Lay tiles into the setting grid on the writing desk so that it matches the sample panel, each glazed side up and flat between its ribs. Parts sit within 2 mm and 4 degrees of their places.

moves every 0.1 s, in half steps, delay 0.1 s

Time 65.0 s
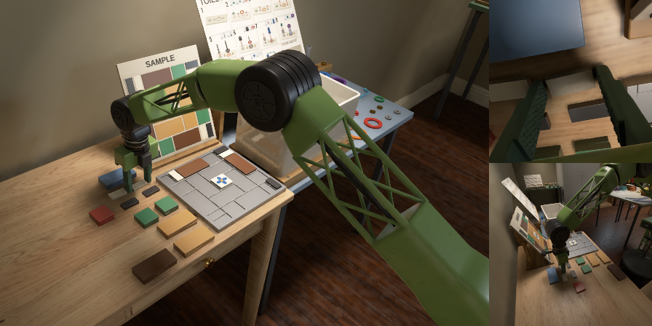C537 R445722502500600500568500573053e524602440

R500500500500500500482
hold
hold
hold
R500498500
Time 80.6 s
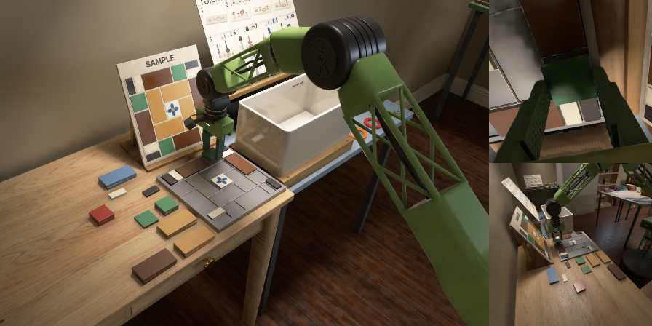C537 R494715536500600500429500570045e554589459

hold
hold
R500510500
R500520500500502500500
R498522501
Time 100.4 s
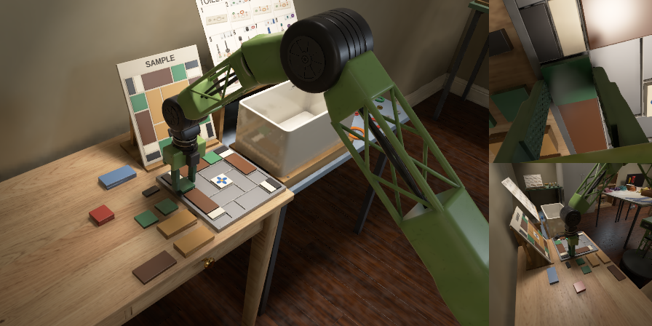C537 R477718500500600500571500571045e542580440

hold
R500502500
hold
hold
R500500500500500500510
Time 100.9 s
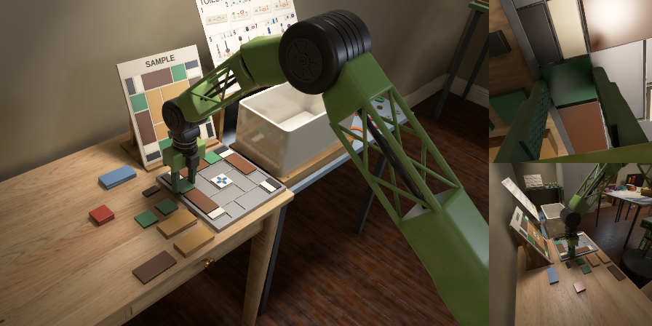C537 R477719500500600500571500571045e541581440

R500500500500500500505
hold
hold
R500492500
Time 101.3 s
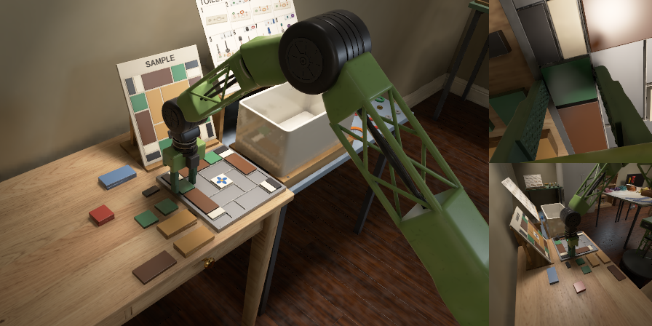C537 R476719500500600500571500571050e541581440

R500476500
R486468497
R459474493
R429490488500502500500
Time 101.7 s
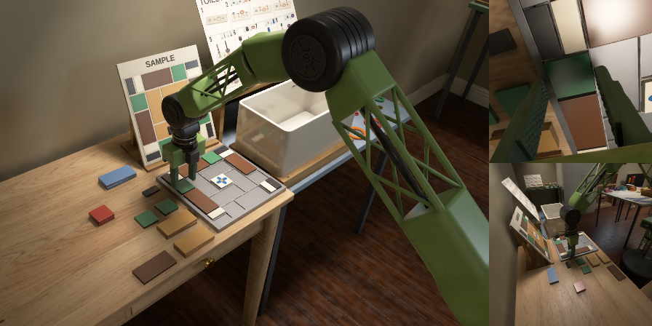C537 R476715500500600500571500571050e542579439

R405504484
R408512485500502500500
R438516491
R473510496
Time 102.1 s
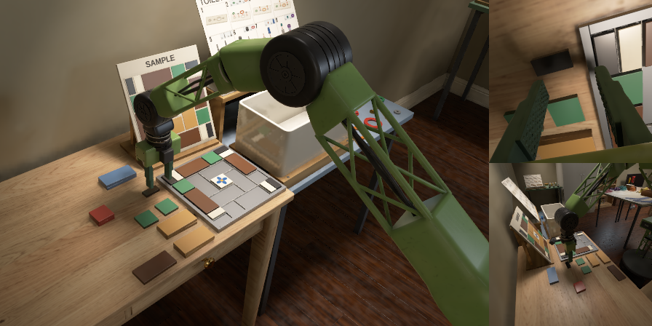C537 R458715497500600500572500570050e532587436

R492506498
hold
hold
hold
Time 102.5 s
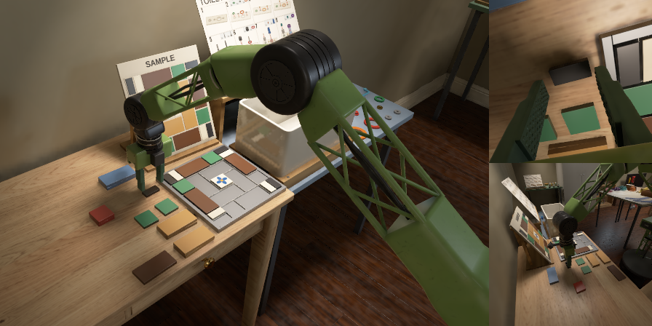C537 R454716497500600500572500570050e530590436

R500510500500496500503
R500520500500494500500
R500526500500494500500
R501522502
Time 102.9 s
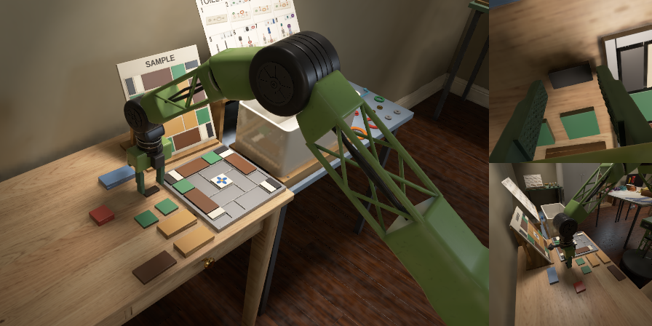C537 R454719497500600500570500572053e529591437

R501516502
R500510500
hold
hold
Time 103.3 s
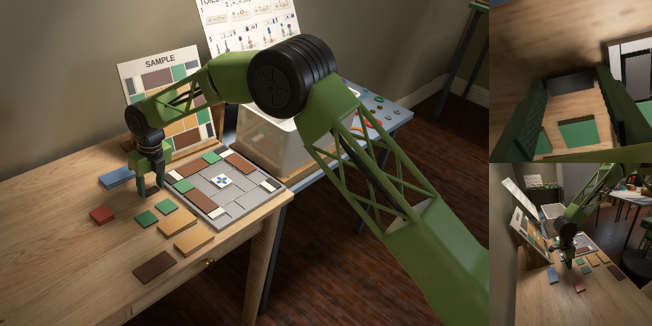C537 R454722497500600500569500572053e528593438

hold
R500502500500500500483
hold
hold
hold
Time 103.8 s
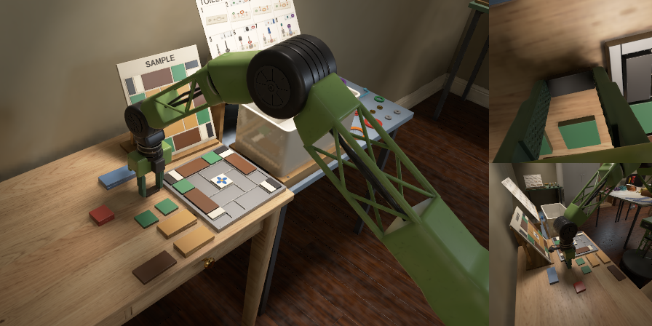C537 R454722497500600500569500572046e528593438

R500490500
R500472500
R511456495
R529452485
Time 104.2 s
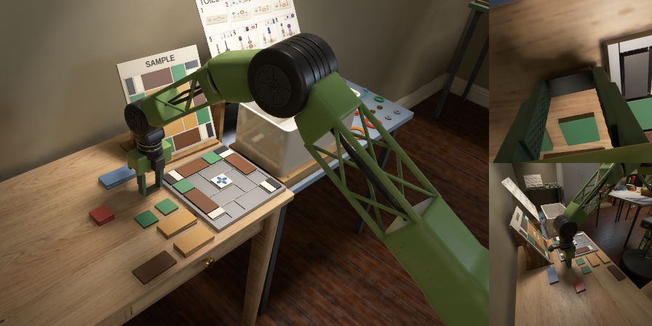C537 R454719497500600500569500572045e529592437

R556458472
R585472458
R604484450500502500500
R607492447
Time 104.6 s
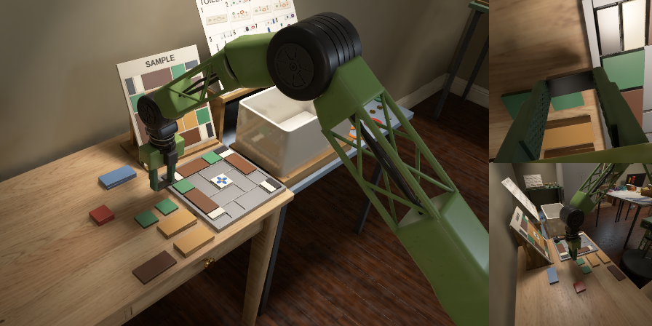C537 R466711491500600500569500572045e537578433

R607500445499502498500
R607502445
R602506448
R592514455
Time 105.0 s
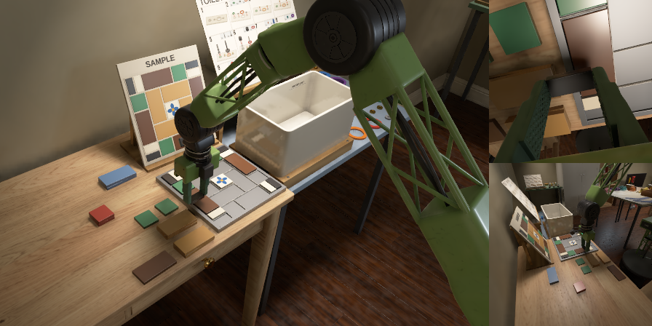C537 R489711479499600500570500571045e549563427

R570520465499502498500
R542518479
R519514489
hold
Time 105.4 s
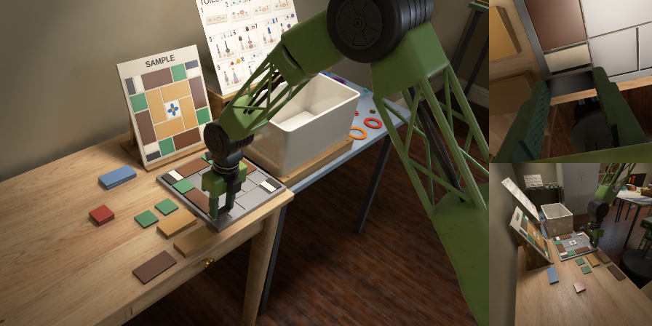C537 R504714472500600500571500571045e555558426

hold
hold
R500510500
R501520502
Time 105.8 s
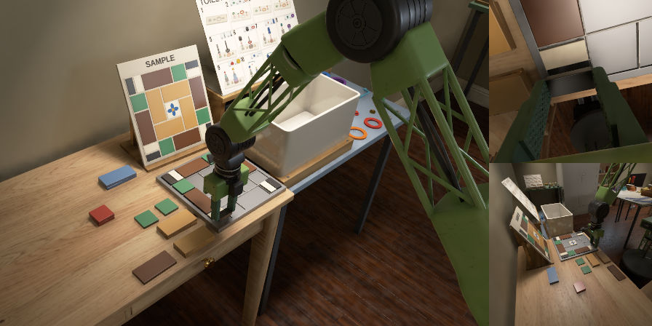C537 R505715471500600500571500571045e555558426

R501520502
R500512500
R499506498
hold
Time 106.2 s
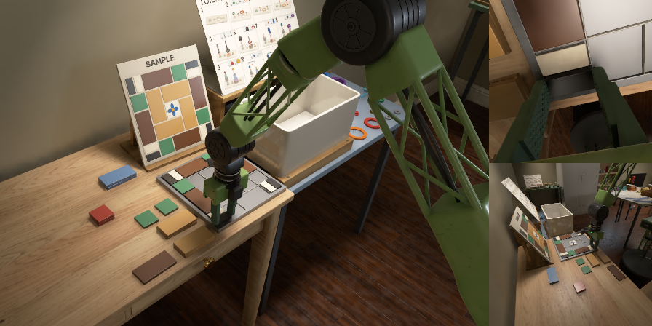C537 R505719472500600500571500571045e554560427

hold
hold
R500500500500500500510
R501500502500500500505
hold
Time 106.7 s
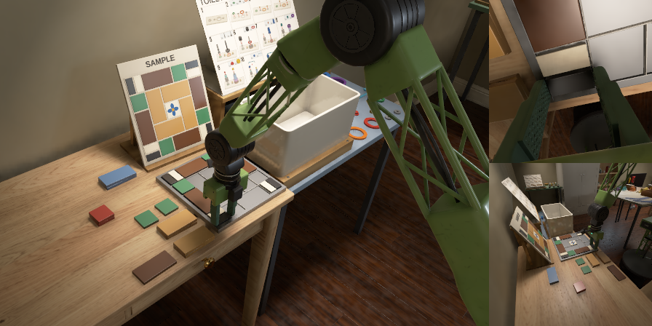C537 R505719471500600500571500571051e553560427

R500500500
hold
hold
R500492500
R500476500
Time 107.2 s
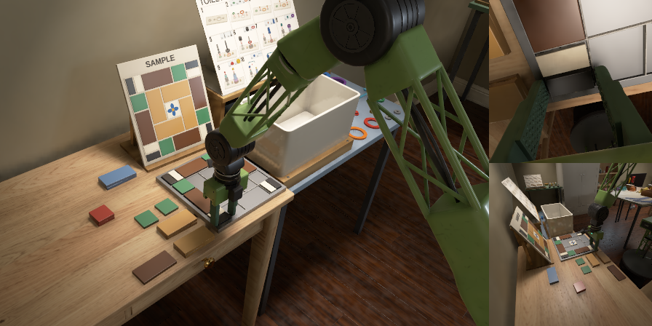C537 R505719472500600500571500571050e554560427

R493468493500508500500
R480474477500526500500
R463484460500544500500
R450490447500558500500
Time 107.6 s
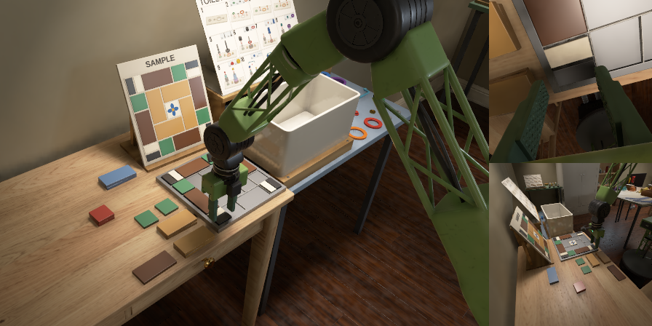C537 R503714470500600500577500564050e555557424

R444496441500566500500
R442498438500568500500
R442498438500570500500
R440500439500570500500
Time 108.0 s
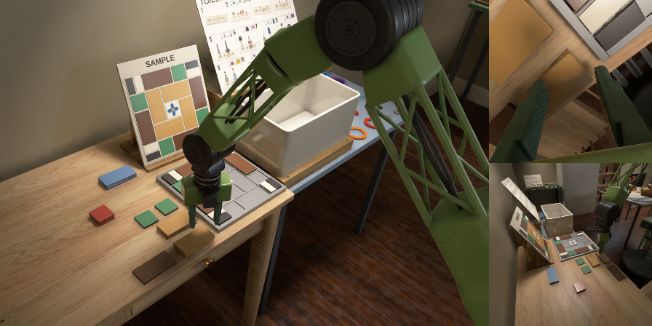C537 R492712457500600500597500523050e548557416

R443502440500570500500
R444502439498570501500
R442506438498570501500
R440514439500570500500
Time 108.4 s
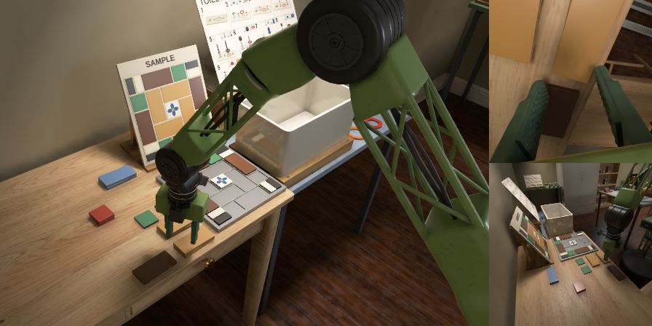C537 R480712444500600500596500471050e541558407

R444522441500566500500
R461524456500548500500
R477520477500526500500
R492512491500512500500
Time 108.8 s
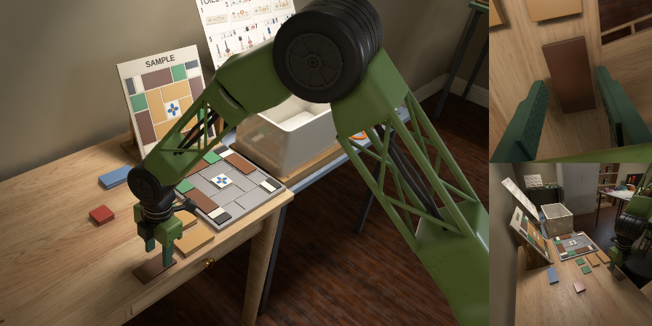C537 R468716432500600500573500431050e532562400

hold
hold
hold
R497512499498494501503
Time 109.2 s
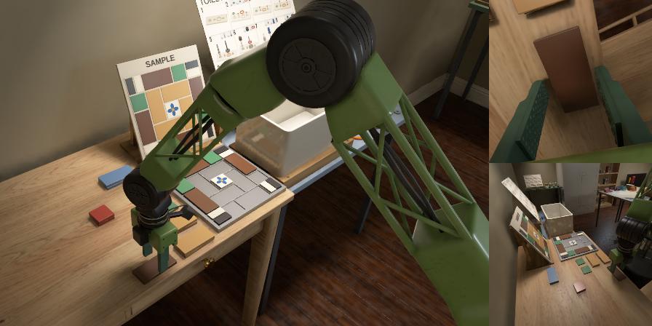C537 R467718431500600500569500428050e531563400

R497522499499490503500
R500522500500492500500
R502512499
R500506500
